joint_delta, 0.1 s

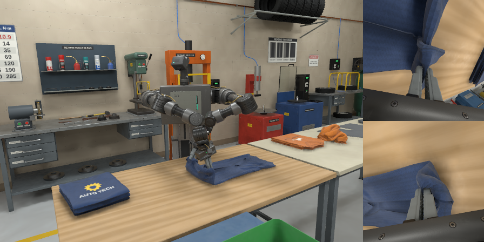R joints 92 -10 -117 61 -53 25 -37, 549 86 95, -12 25 -96, 41 -87 -28, 4. L joints 90 15 -119 131 -39 -40 33, 377 5 95, 23 -48 -84, 36 -76 54, 7. Torso joints 763. Base. Camera 1874 -152 621, -98 7 -19, 7 100 -3

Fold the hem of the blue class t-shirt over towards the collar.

R501497516500503509507499 L474562509539540465428497
